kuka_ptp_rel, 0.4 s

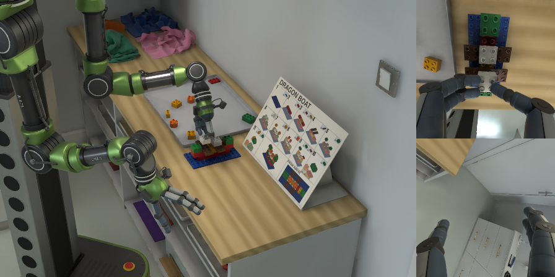R joints 6 -1 116 0 -106 -1, 560 -268 973, 75 -7 -66, 66 -5 75, 126, tips 0 -75 146, 12 74 147, -12 74 147. L joints 25 -9 108 39 -86 109, 423 298 855, 1 -2 -100, 67 -75 2, 14, tips 0 16 130, 12 -16 131, -12 -15 131. Torso joints 697. Base. Camera 1057 -1452 2106, -28 78 -56, 94 33 0

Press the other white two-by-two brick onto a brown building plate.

L: PTP_REL {A1 0.24, A2 -0.31, A3 -1.10, A4 0.58, A5 1.15, A6 -1.24}
L: GRIP(0.0)
